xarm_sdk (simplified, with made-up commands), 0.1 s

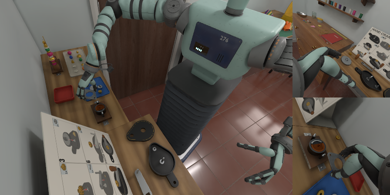R 521 -309 68, -1 0 -100, 99 16 -1, 53, tips 13 7 105, 20 72 106, 5 73 105. L 339 322 154, 54 -71 -45, -72 -67 19, 81, tips 13 10 103, 18 -89 104, 3 -89 105. Base. Camera 682 184 601, -50 -42 -76, -71 70 8
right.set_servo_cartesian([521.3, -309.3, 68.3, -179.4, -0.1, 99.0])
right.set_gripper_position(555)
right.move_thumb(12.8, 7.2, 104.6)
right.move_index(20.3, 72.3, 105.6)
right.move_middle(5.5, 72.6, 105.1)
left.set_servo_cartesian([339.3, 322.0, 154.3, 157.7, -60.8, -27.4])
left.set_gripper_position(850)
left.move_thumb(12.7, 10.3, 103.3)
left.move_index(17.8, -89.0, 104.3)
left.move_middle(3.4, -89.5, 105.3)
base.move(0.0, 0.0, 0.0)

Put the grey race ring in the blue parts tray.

right.set_servo_cartesian([522.4, -338.5, 50.8, -179.4, -0.1, 111.0])
right.set_gripper_position(398)
right.move_thumb(13.7, 17.9, 104.5)
right.move_index(19.7, 67.1, 105.6)
right.move_middle(5.5, 66.5, 104.1)
left.set_servo_cartesian([339.4, 322.4, 154.1, 157.6, -60.8, -27.3])
